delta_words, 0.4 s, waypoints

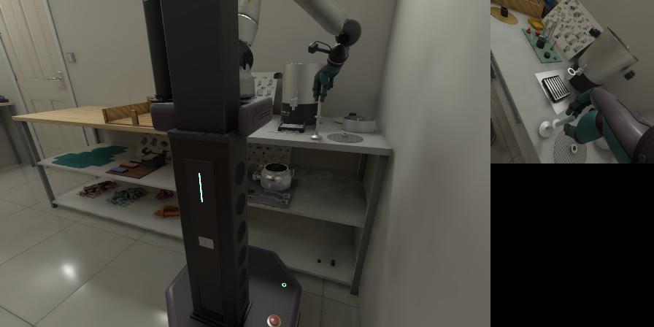R 294 97 928, 0 100 0, -15 0 99, 15, tips 15 32 124, 23 62 125, 6 62 125, -10 40 66, -21 39 60. Base. Camera 1044, -1 37 93, 100 2 0

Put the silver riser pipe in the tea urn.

R down 5 tipaway 0 close 13t500506500i500492500m500492500r500500499l501500499 B500500500
